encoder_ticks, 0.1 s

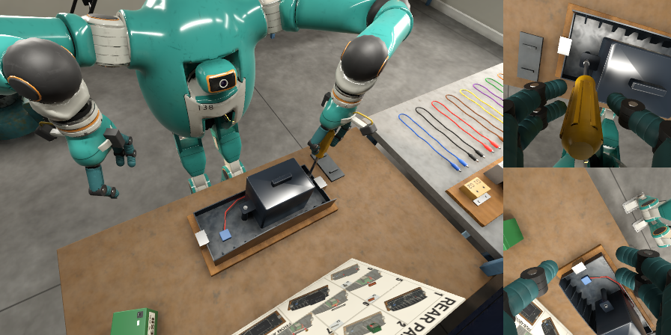R joints 113 91 -83 115 115 -95 -101, 367 -306 308, 0 0 -100, -86 51 0, 55, tips 0 -37 146, 12 35 147, -12 35 147. L joints 101 56 -70 96 -76 98 -15, 458 146 268, -1 1 -100, 21 -98 -1, 38, tips 0 28 145, 12 -27 146, -12 -27 146. Torso joints 484. Base. Camera 706 -221 742, -47 30 -83, 47 88 6
3333,3084,1099,3359,3360,965,894,55,0,-37,146,12,35,147,-12,35,147,3199,2690,1256,3142,1185,3163,1876,38,0,28,145,12,-27,146,-12,-27,146,484,0,0,2048

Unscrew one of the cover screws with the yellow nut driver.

3334,3085,1100,3360,3360,964,895,56,0,-37,146,12,35,147,-12,35,147,3192,2691,1270,3151,1177,3170,1554,38,0,27,145,12,-27,146,-12,-27,146,484,0,0,2048
